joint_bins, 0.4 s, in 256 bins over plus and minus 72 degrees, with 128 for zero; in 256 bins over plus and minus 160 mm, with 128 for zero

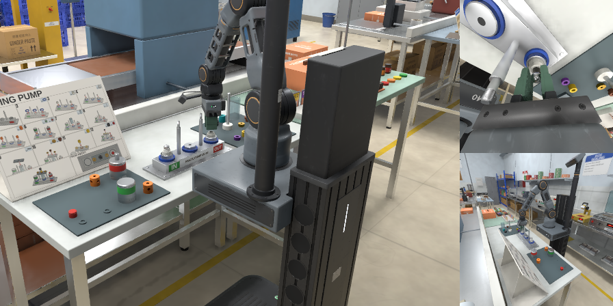R joints 16 17 132 0 31 -70, 378 -92 97, 0 0 -100, 81 -59 0, 17. Torso joints 510. Base. Camera -704 1056 730, 59 -69 -43, -75 -66 4

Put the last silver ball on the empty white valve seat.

128 129 128 128 127 127 37 128 128 128 128
